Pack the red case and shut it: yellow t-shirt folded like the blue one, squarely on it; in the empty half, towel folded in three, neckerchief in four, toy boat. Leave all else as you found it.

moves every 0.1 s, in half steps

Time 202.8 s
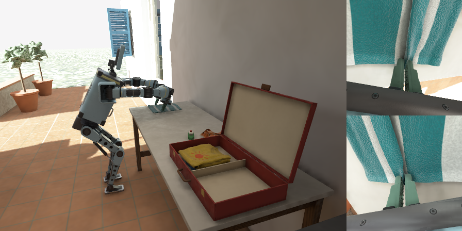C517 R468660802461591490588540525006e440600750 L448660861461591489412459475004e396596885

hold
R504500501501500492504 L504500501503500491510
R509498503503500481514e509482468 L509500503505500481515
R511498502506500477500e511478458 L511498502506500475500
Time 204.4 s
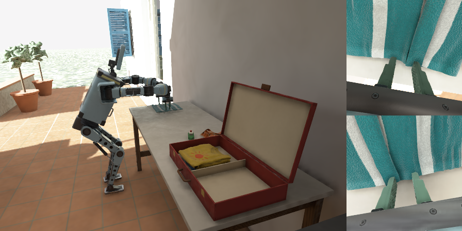C517 R483657806500600499596501527030e442594741 L464658866499600500404499472030e392591892

R509466509500500498506 L517466505500500498505
R509466509 L517466505
R511466508500500500505e497478517 L517466505500500500505
R513466508 L517466507
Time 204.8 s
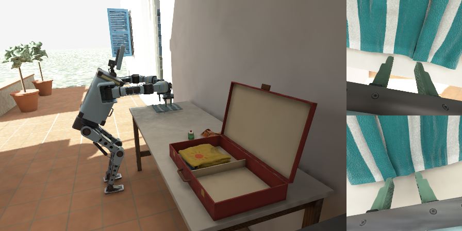C517 R485650808500600499596500527041e441591744 L467651867500600500404500472040e394588889

R513466508500500500503 L518466509500500500503
R512468510 L517468507
R512472510 L517470507
R507484507 L511482504
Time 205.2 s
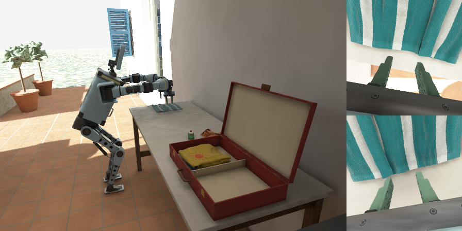C517 R488644810500600499596500527044e440588749 L471644869500600500404500472043e396586885

hold
R502500500
hold
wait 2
B502500500
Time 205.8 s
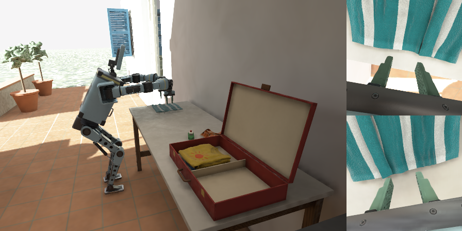C517 R488644810500600499596500527044e440588749 L471644869500600500404500472043e396586885

B504500500
B505500500
B506500500
B508500500
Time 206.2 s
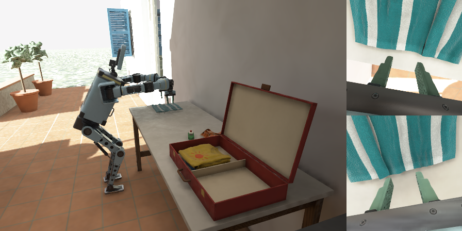C517 R490644810500600499596500527044e442588750 L473644870500600500404500472043e398586885

B509499500
B509499500
B509500500
B510500500
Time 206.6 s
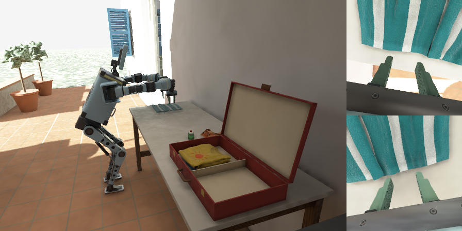C517 R494644811500600500596500527044e446588751 L477644870500600500404500472043e402586886

B511500500
B511500500
B510500500
B510499500
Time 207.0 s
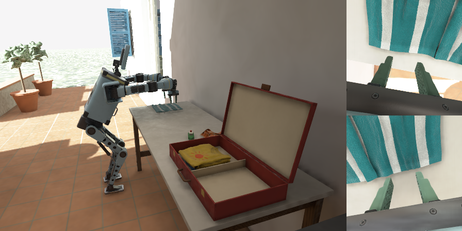C517 R498644813500600499596500527044e450588752 L482644872500600500404500472043e406586888

B509499500
B508500500
B507500500
B506500500
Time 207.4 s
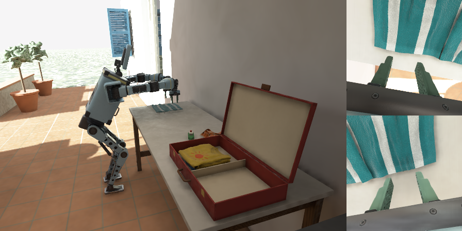C517 R502644814500600499596500527044e453588753 L485644873500600500404500472043e409586889

B505500500
B504500500
hold
hold
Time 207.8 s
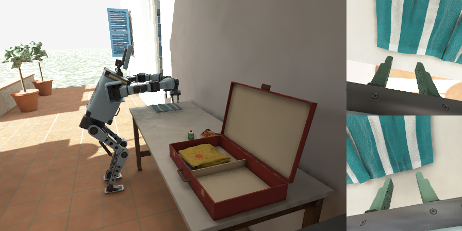C517 R503644814500600499596500527044e455588754 L486644873500600500404500472043e411586889

hold
hold
hold
hold
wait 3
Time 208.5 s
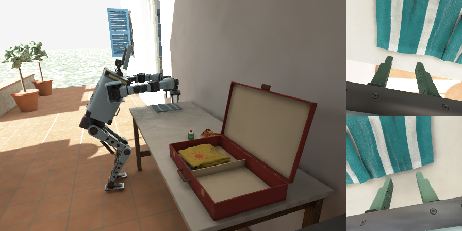C517 R503644814500600499596500527044e455588754 L486644873500600500404500472043e411586889

hold
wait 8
R484502499500500498495 L487502492500500498495
R467504499502500498489 L471502484502500498489
R457504497501500496500 L462502480501500496500
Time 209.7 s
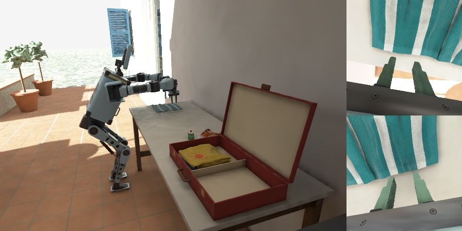C517 R498644814502600500596499527033e456587750 L482644871501600501404501472032e409585893

R453502497501500496492 L460502476501500496493
R451504496501500496500 L455504475501500496500
R447506496503500495492 L453504473499500496491
R443506497503500495500e502490463 L449506474499500494500e475486534
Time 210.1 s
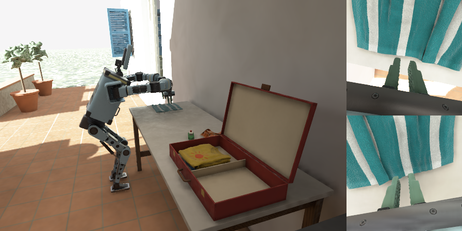C517 R487645813506600501596494527017e457587741 L472645866505600502404505472016e404584901

R441506497503500495492 L449506472501500494493
R441506495501500496500 L447508470501500496500
R441512495501500496500 L447510470501502496500
R442516495 L449516472
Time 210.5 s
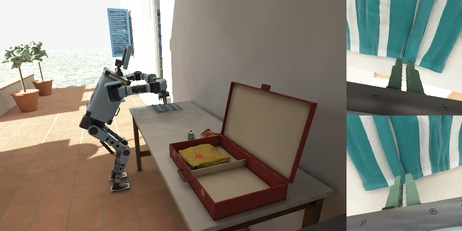C517 R474647812510599503596490527008e458585735 L461647859510599503404510473009e399582907

R444522495502500498492 L451520475500500498491
R451526496e500504490 L456528477
R457530495e501506494 L460532480
R465532496e502510498 L469534485e496510503
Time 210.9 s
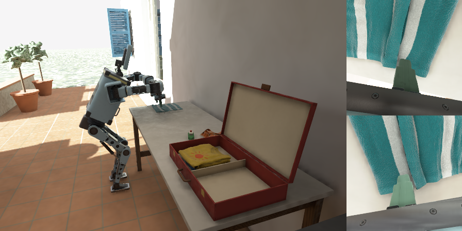C517 R464653810511599503596489527000e458587732 L452653855510599503404510473000e397584909

R473536496 L478536489e500506500
R484536499 L489534492
R491538497 L491538495
R498522498 L498522498
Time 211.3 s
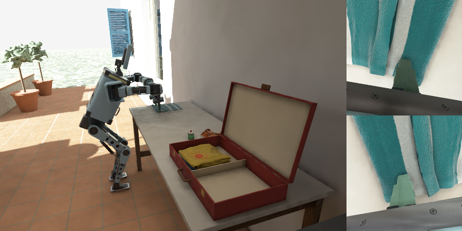C517 R461660810510599503596489527000e458590733 L449660853510599503404510473000e397587909

hold
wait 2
L500500500
R500502500 L500502500
R500504500 L500504500
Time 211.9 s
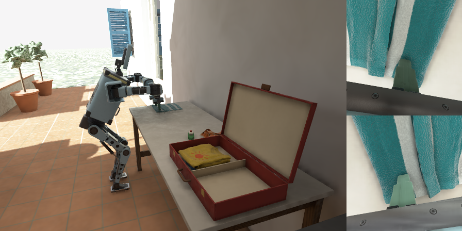C517 R461661810510599503596489527000e458591733 L449661853510599503404510473000e397587909

L500504500
R500504502 L500504500
R500504502 L500504500
R500504500 L500504502
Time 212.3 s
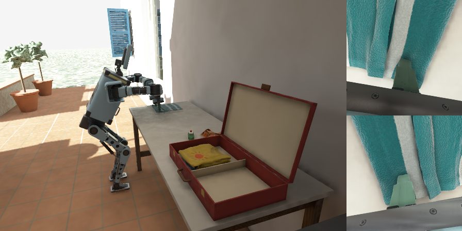C517 R461661810510599503596489527000e458591733 L449662853510599503404510473000e397588909

R500504500 L500504502
hold
hold
L500502500
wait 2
R498502498 L498502500
R493502497 L494504499
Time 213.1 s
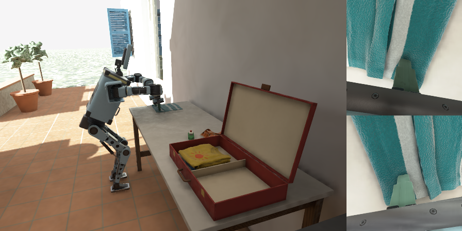C517 R461662810510599503596489527000e458591733 L449662853510599503404510473000e397588909

R487504496 L487504496
R483504497 L483502495
R481504495 L481504495
R481504493 L479504495
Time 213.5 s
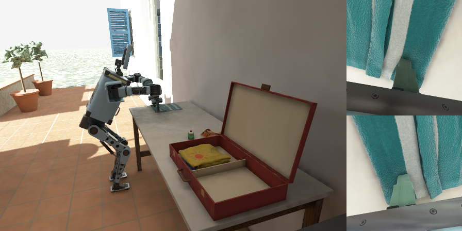C517 R458662809511599503596489527000e458592732 L446662852510599503404511473000e396588910

R479504493 L477504494
R477506494 L477504494
R477506494 L477506494
R477506494 L477506494
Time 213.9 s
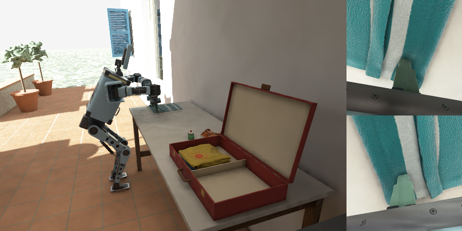C517 R453662808511599503596489526000e458592731 L441662851510599503404511473000e395588911

R477506494 L475506494
R477506494 L475506494
R477506494498498502500 L477506494
R479506493 L479506493
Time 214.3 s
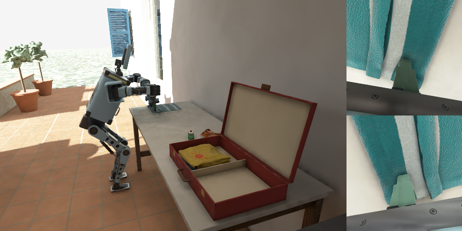C517 R449662807511599503596489527000e458592731 L437662850511599503404511473000e394588912

R481506493 L481506495
R483504495 L483506495
R487504496 L485506496
hold
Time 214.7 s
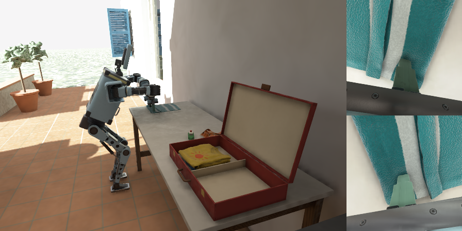C517 R447662806511599503596489527000e458592731 L434662849511599503404511473000e394588913

hold
R498506498
hold
R500504498500500502510 L500506500500500502510
R504504499500500502509 L502506502498500502509
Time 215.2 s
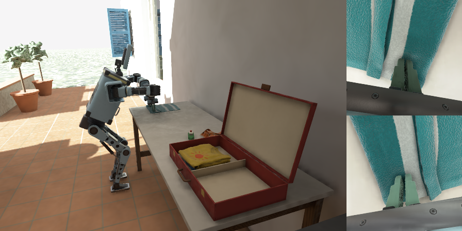C517 R447662806510599503596489527009e458592730 L435662849510599503404511473008e394588913

R506504501500502502510 L505504503498500502513
R509504503 L509506505
R512504502500500500517 L511506504500500500514
R511504502 L511504504
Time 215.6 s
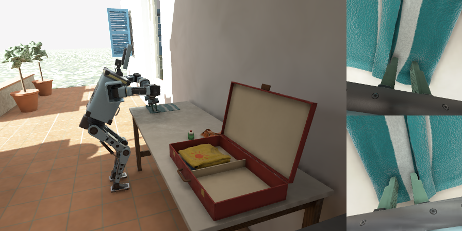C517 R448662806509600503596490527025e458592730 L436662849510599502404510473025e394589913

R510506500498500500508 L509506503500500502509
R512506502498500502500 L511506504501500504500
R511506502499500504509 L509506503499500504509
R512506502 L511506504499500504500
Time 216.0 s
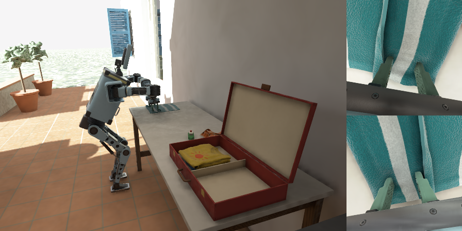C517 R450662807507600503596493527042e458592731 L438662850507600502404507473042e394589912

R511506502498500502508 L511506502499500504508
R512506502498500502500 L512506502
R511506502498500502509 L511506502500500502509
R512506502 L511506504
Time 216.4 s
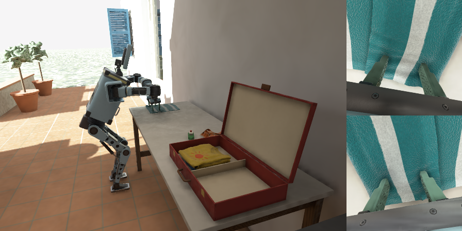C517 R452662807505600502596495527059e458593731 L440662851504600502404505473059e395589911

R511506502500500500508 L509506503500500502508
R512504502500500500500 L513506504
R511506502498500500508 L511506502500500500509
R512506502498500500500 L513506504
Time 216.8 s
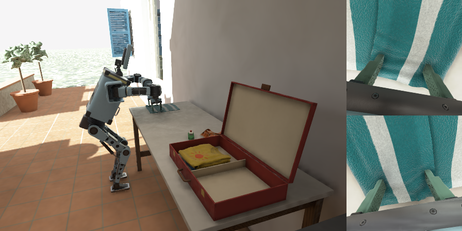C517 R454662808504600501596496527075e458593732 L442662851503600501404504473075e396589911

R511506502500500500509 L511506502500500500508
R511506502 L511506504
R511506502500500500508 L509506503500500500509
R512506502 L513506504
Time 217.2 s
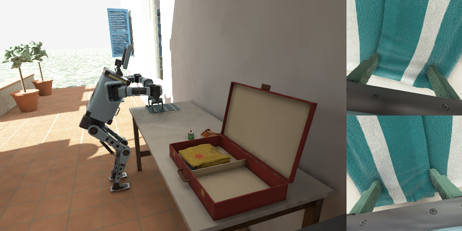C517 R456662808502600501596497527092e458593732 L444662852502600501404503473092e397590910

R511506502500498500508 L511506502500500500508
R512504502 L513506504
R509506503 L509506503
R506506501
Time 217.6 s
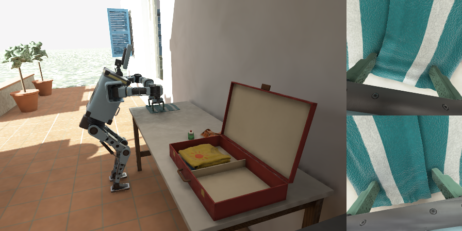C517 R458662809502600501596498527100e458594732 L445662852502600501404502472100e397590909

L504506501500500498500
hold
hold
R510488500500502498497 L507488505500500498497
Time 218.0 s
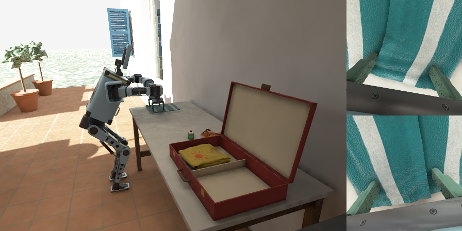C517 R458661809502600501596498527100e458594732 L445662852501600500404501473099e397590909

R516470499498502500491 L511470508500500500490
R522460498 L518458511
R526458498500500500488 L522456513500500500489
R536458498500500500500 L528458520
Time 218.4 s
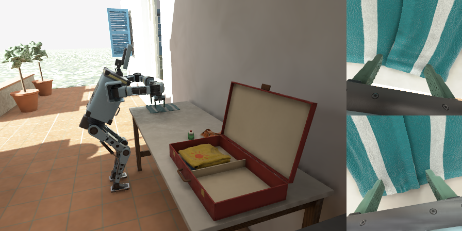C517 R462654809501600500596499527079e458590732 L449655854501600500404501472079e397587910

R546460499498500500486 L537460527500500500487
R553464502 L544464531
R555468503500500500491 L549468531500500500491
R559478501 L553476530
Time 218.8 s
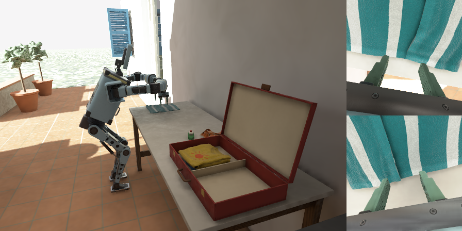C517 R474646809501600500596499527057e458587733 L459646861501600500404501473057e398585908

R561486502500500500495 L555486530500500500494e517490479
R562496506e500496526 L555496528e518496475
R560502509500500498495 L555502528502500500496
R556506511 L552506524
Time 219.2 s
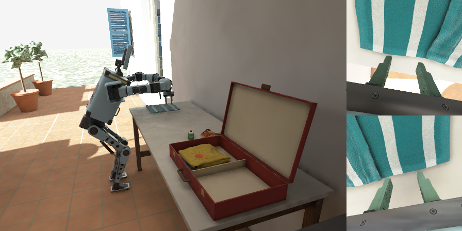C517 R487645811501600500596499527047e458587739 L471645867500600500404500473047e402584903

R554510510500500498497 L552508520500500500497
R548508508 L548510519
R541508505 L539508518
R525506504500500500500 L522506511
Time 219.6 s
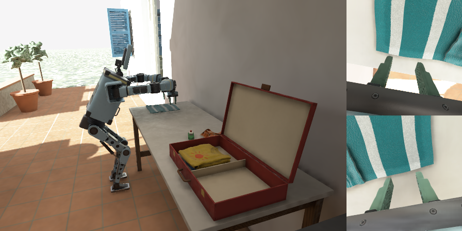C517 R497647812501600500596499527044e457589746 L480647871500600499404500473044e407587896

L509502503502500498500
hold
L500498500
hold
hold
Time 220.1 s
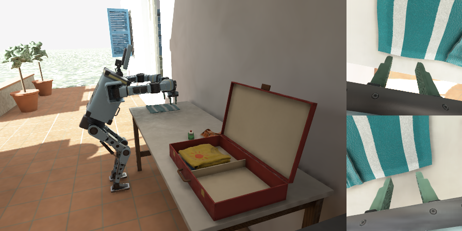C517 R497647813501600500596499527044e457590747 L481647871501600500404501473044e407587896

R509508503 L507510503
R517516503 L515518506
R521524507 L521526507
R525526506 L521528507
